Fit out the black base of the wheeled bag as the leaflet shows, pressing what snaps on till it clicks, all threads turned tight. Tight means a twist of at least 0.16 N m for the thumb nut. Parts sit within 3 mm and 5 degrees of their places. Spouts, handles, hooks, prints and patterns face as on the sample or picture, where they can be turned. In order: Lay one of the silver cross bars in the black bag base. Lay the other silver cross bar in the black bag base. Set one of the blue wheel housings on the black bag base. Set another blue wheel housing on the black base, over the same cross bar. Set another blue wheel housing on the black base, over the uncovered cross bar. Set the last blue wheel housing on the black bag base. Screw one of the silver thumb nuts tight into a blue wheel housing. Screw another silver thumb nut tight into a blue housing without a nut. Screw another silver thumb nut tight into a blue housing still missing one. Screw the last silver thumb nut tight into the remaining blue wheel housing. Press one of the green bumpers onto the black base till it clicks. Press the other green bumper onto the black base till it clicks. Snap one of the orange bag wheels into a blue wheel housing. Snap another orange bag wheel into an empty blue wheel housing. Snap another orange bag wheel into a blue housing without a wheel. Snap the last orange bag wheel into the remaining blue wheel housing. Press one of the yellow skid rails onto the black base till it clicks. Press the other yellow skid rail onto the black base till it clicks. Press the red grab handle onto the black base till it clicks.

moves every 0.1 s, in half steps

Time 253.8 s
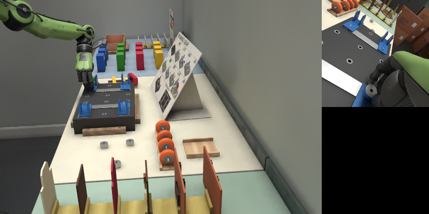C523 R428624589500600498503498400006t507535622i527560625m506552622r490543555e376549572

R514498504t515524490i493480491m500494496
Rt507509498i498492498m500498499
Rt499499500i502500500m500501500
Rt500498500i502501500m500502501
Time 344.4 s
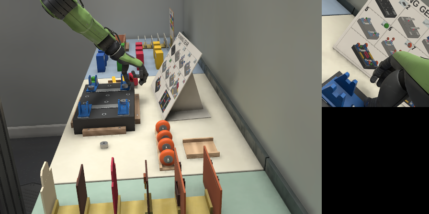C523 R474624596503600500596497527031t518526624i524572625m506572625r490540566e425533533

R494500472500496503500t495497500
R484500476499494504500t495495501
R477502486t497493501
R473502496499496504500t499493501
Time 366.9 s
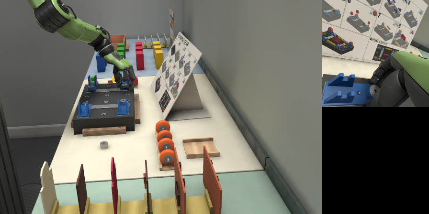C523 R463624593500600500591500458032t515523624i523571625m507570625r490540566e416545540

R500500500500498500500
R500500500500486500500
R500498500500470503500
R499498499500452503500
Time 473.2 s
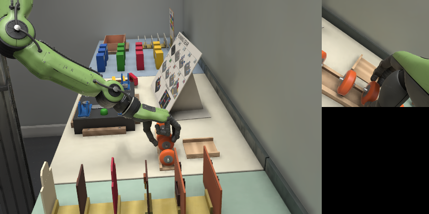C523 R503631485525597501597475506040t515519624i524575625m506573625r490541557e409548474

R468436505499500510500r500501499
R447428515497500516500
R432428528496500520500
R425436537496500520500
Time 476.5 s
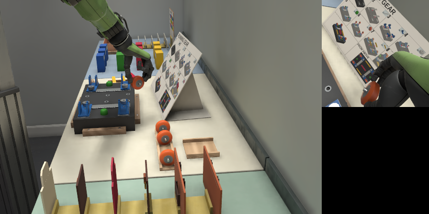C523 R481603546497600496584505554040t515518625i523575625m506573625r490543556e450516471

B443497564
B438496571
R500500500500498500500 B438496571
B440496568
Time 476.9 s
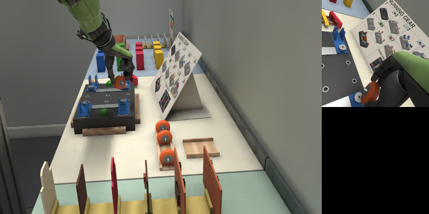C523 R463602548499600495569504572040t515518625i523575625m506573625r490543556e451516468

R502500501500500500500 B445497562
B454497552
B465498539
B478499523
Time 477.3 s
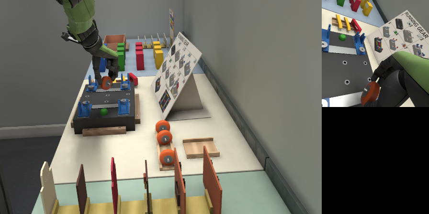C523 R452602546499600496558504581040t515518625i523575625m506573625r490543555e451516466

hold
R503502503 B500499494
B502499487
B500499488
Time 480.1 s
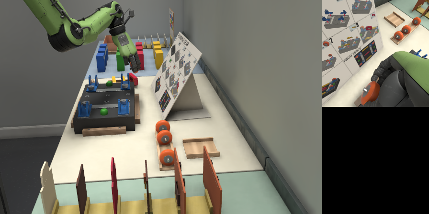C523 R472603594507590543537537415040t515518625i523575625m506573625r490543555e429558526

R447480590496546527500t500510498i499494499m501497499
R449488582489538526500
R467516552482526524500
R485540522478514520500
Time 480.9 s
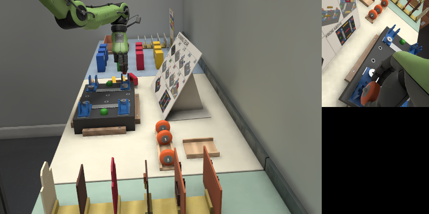C523 R463608608495597525505526403041t515518624i523575625m507573625r490543555e427547558

R500500500
hold
hold
hold
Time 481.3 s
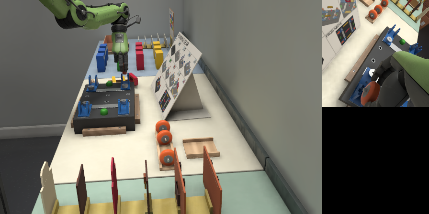C523 R463608608495597525505526403041t515518624i523575625m507573625r490543555e427547558

R501500499500502500500
R501502499497502500500
R501504499497502500500
R500508500499502501500
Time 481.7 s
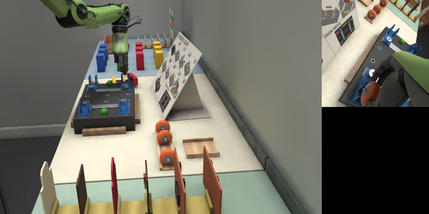C523 R463609607495597524503524403041t515518624i523575625m507573625r490543555e427546559

R500512500
R500516500t502510498m500497499
R500516500
R500514500
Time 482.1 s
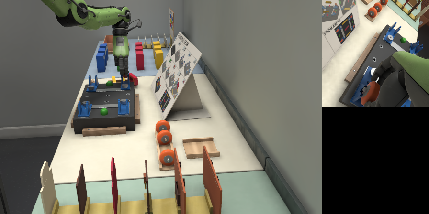C523 R463613607494597524503524403041t516518624i523575625m507573625r490543555e427546560

R500512500
R499512499
R499514499
R500512500
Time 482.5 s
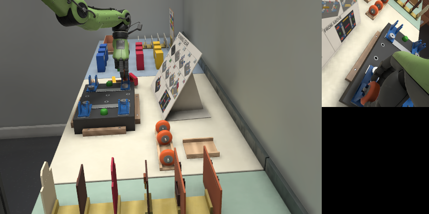C523 R463616607494597524503525403041t516518624i523575625m507573625r490543555e427545560

R500506500500500500500
hold
hold
hold
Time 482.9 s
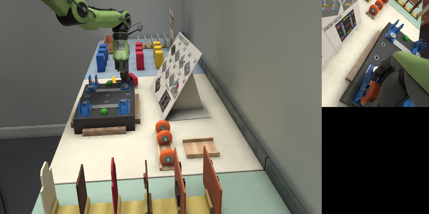C523 R463616607494597524503525403041t516518624i523575625m507573625r490543555e427545560

Rt500505500i500497500m500498500
Rt500501500i500500501m500500501
R500500500t500499500i500501500m500502500
Rt500497500i500503500m500503500
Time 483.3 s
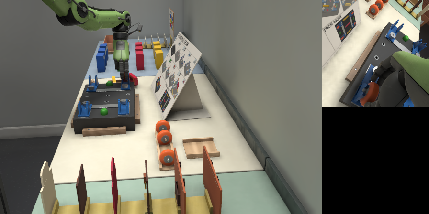C523 R463616607494597524503525403043t516517624i524576626m506574625r490543555e427545560

Rm500503499
Rt500498500i500501500m500503500r500499502
Rr500499505
Ri500500499r500499506
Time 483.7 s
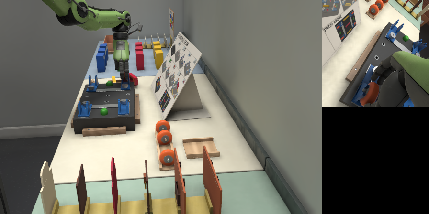C523 R463616607494597524503525403048t515515624i524578626m506577625r490542559e427545560

R500496500i500501500m500501500r500499505
R500490500i500501500r500499505
R500480500r500499504
R500472500r500499503
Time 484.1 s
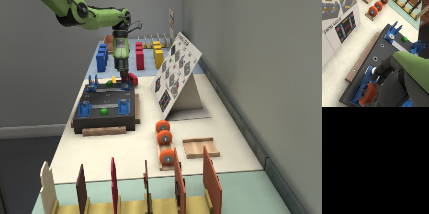C523 R463614607494597524503524403048t515515624i524579625m507578625r490541565e427545560

R501472499499500499500
R501480496
R501490496499502499500
hold
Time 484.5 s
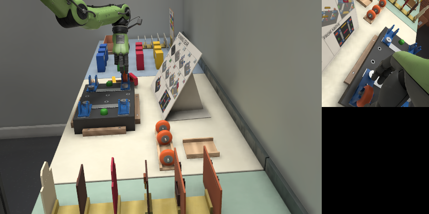C523 R463610607495597524503524403048t515515624i524578625m507578625r490540566e427546558

hold
R500498500
hold
hold
Rt500509500i500492500m500492500
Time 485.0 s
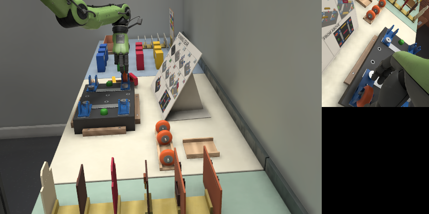C523 R464609606496597523502524403048t515515624i524578625m507578625r490540566e427546558

Rt500512500i500488500m500488500
Rt500511500i500488500m500488500
Rt500510500i500488500m500488500
Rt499509500i500495500m500495500
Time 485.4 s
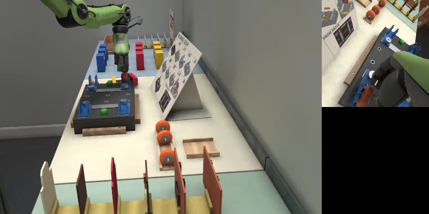C523 R464609606495597523502524403021t516528624i524564626m507564625r490540566e427546558

Rt499503500i500495500m500495500
Rt500503500i500497500
Rt500502499i499497499m500498499
Rt501512497i499494498m499494498r500500498
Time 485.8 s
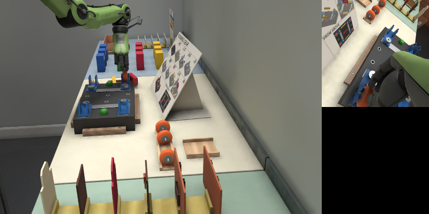C523 R464609606495597523502524403011t515533624i524559625m507559625r490540566e427546558

Rt500502500i500498500m500498500r499500500
Rt501507498i500496499m500496499r500500498
Rt500496502i500503501m500503501r500500501
Ri500503501m500503501
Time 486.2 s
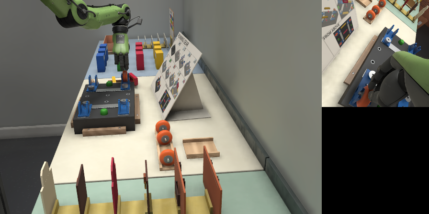C523 R464609606495597523502524403004t516538624i523557625m506557625r490540565e427546558

hold
hold
R500506500
R500512500500498500500
R499514501
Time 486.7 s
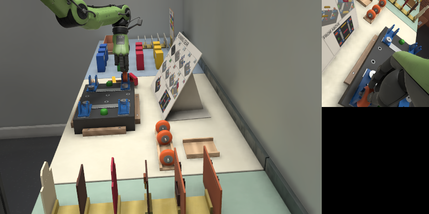C523 R464611606495597523503524403008t515535625i523558626m506559625r490540566e427546559

R497514500
R499514499500500500500
R497518497
R497522500499500501500
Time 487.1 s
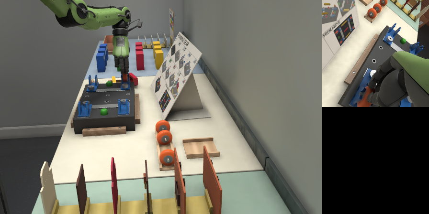C523 R463612606495597524503524403008t515534625i523558626m506557624r490540566e427546559

R496526499t500501499m500502502
R494530497m500504503
R494534497t500503499m500505504
Rt500504499m500506505
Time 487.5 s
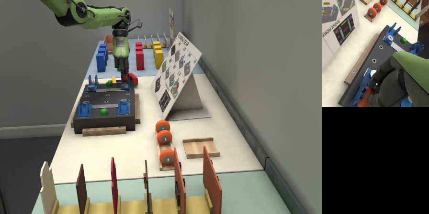C523 R463613606495597524503525403010t515532625i523558626m506555622r490540566e428545559

Ri500499500m500507504
Rt501508498i500497499m500504503r500500499
Rt501509498i500496499m500502502r500500497
hold
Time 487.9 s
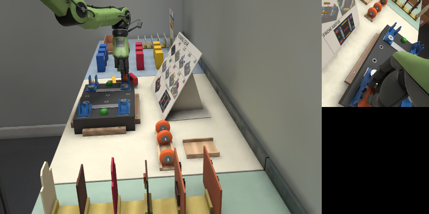C523 R463613606495597525503525403009t515533624i524558626m506556622r490540565e428545560

R494536494r500500497
R494538494r500501498
hold
hold
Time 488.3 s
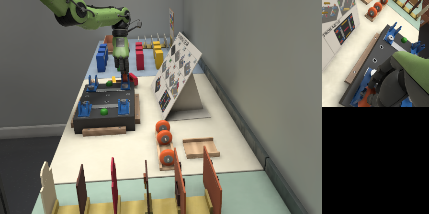C523 R463613606496597525503525403009t515533624i524558626m506556622r490541562e427545560

R496530499t501506499i499499499m500503503
R499520501497498503500t500496500i500509500m500512504r500499502
R500512503t500484500i502519500m500521504r500499504
R500504503499500501500t500479500i500520500m500522504r500499504
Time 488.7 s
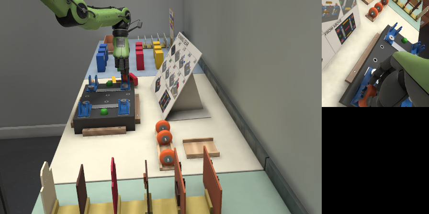C523 R463613607495597524504525403020t515528624i525567626m506560621r490540564e427546559

R501496501t500482500i499514500m501525505
R500488500t500493500m500511501r500500501
Rm500502500
R497496500
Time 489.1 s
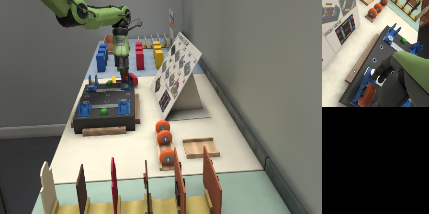C523 R463612607495597524503524403054t515512624i524581626m506582626r490540566e427546559

R497500503
R499502504
R499508501
R499514499
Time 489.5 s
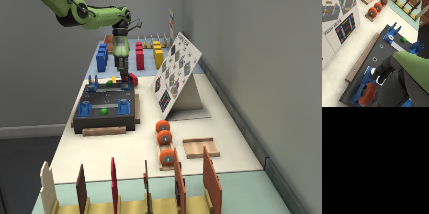C523 R463613607495597524503524403053t515513624i524581626m506581626r490540566e427546560

R499518499500498500500
R500518500
R501520501500500500500
R500520500500500500500
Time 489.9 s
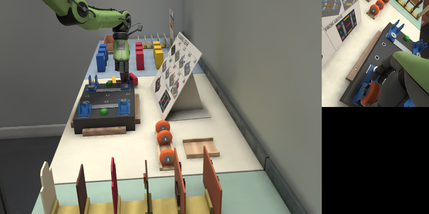C523 R463617607494597525503525403053t515513624i524581626m506581626r490540566e427545561

R500516500
R500510500500500500500
R500506500
hold
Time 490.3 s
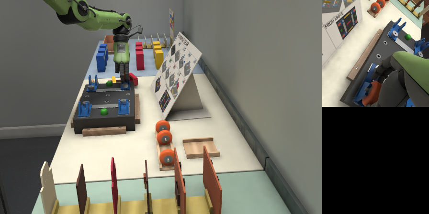C523 R463619607494597525503525403054t515512624i524581626m506581626r490540566e427544562

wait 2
Rt500506500i500495500m500495500
hold
Rt500501500i500495500m500494500
Rt500499500i500494500m500494500
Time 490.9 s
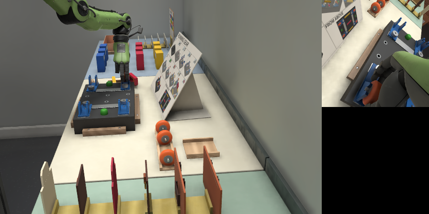C523 R463619608494597525503525403047t515514625i524576626m506576626r490540566e427544562

Ri500494500m500494500
Ri500500499m500497500
Rt501506499i500498499m500499499r500500499
Rt501510499m500499499r500500497
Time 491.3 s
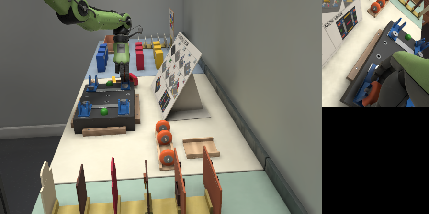C523 R463619607494597525503525403045t515513624i524574625m506573626r490540566e427544562

Rt501509499i499497500m500498499
Ri499496500m500496499r500500497
Rr500500497
Rr500500497
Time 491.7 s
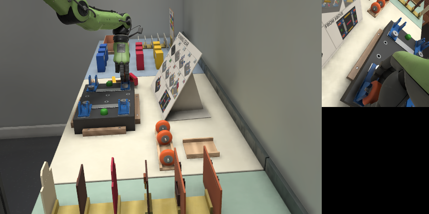C523 R463619607494597525503525403044t515514624i524574626m506573625r490540562e427544562

Rm500497499r500501497
R500498500
R500494500
R499490501
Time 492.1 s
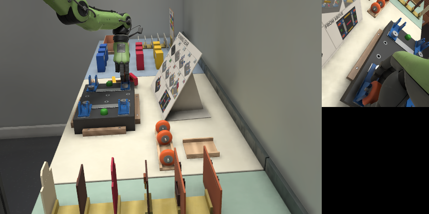C523 R463619607494597525503525403044t515514624i524574626m506573625r490541559e427544561

R500486503r500501499
R499486501
R499490501
R500496500t499504500i499494499m500496499
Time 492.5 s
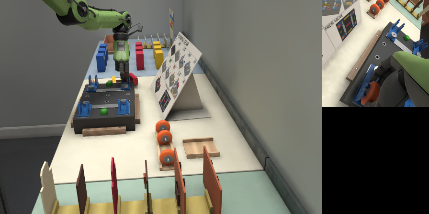C523 R463617607494597525503525403041t515518624i524574626m506573625r490542558e427545561

Rt499503500
hold
Rt500502500i500497500m500498500
R499498501t501500500i500501500m501500500
Rt500499500i500502500m500502500
Rt500497500i500503500m500503500
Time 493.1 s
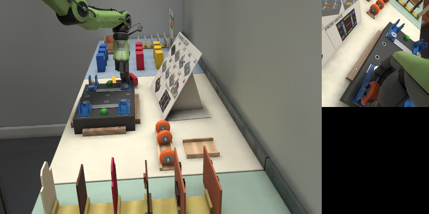C523 R463617608494597525503525403044t515517624i524576626m506575626r490542558e427544561

Rt500496500i500503500m500504500
Rt500494500i500507500m500508500r500499502
Rt500497500i500505500r500499505
Rm500503499r500499505
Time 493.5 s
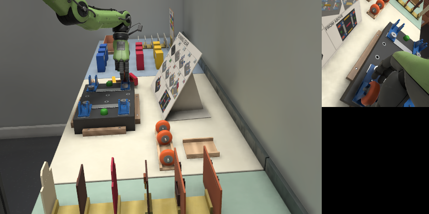C523 R463616608494597525503525403056t515512624i524582626m506582626r490541561e427544561

Rr500499505
Rm501500500
Rr500500502
hold
hold
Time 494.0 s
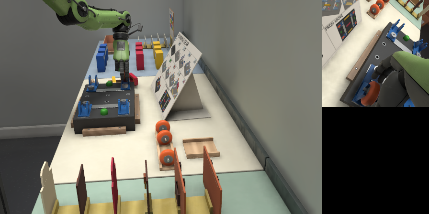C523 R463617607494597525503525403056t515512624i524582626m507583625r490540566e427544561

R500484500
R503470497500500497500
R514468474503500491500
R521474446504500484500
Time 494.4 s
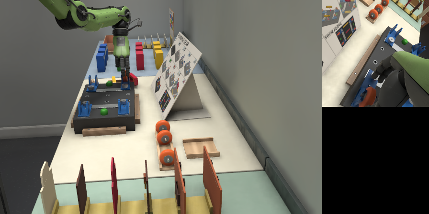C523 R465611604498597525505525403056t515512624i524582626m507583625r490540566e427547557

R525480422507500479500
R522482408508498474500
R509476401509494473500
R498468401508490474500
